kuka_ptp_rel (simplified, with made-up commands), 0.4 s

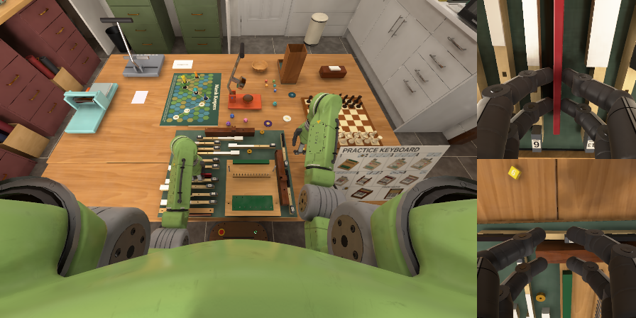R joints 12 -24 89 41 129 135 -62, 475 -279 933, 0 0 -100, -100 0 0, 21, tips 18 -18 146, 18 18 147, -18 18 147, -18 -18 147. L joints -1 -37 58 82 47 -130 -132, 383 193 831, 0 0 -100, 100 0 0, 4, tips 18 11 147, 18 -10 147, -18 -9 147, -18 11 146. Torso joints 738. Base. Head 0 63. Camera 95 0 1565, 45 0 -89, 0 -100 0

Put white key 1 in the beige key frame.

R: GRIP(21.1)
L: GRIP(10.1)
L: SET_thumb({thumb_x 0.0, thumb_y 4.0, thumb_z -0.4})
L: SET_index({index_x 0.0, index_y -3.4, index_z -0.2})
L: SET_middle({middle_x 0.0, middle_y -3.4, middle_z -0.2})
L: SET_ring({ring_x 0.0, ring_y 3.6, ring_z -0.3})
